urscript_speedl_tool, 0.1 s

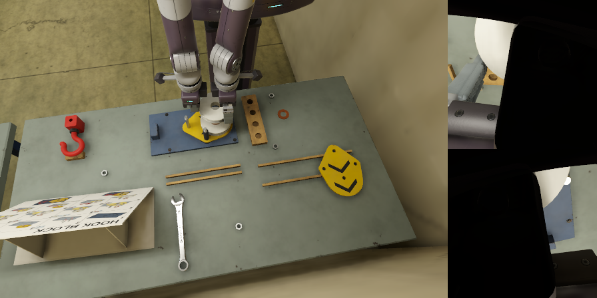R -100 692 450, -1 100 1, 2 1 -100, 0. L 10 691 453, 3 100 1, -3 -1 100, 94. Base. Camera 816, 0 92 40, 100 0 0

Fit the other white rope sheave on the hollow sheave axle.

speedl(in_tool([0.000, 0.000, 0.000, 0.00, 0.00, 0.00]), a=5) # right
rq_move(255) # right
speedl(in_tool([-0.001, -0.001, 0.005, 0.00, 0.00, 0.00]), a=5) # left
rq_move(0) # left
set_base([0.000, 0.000, 0.00])
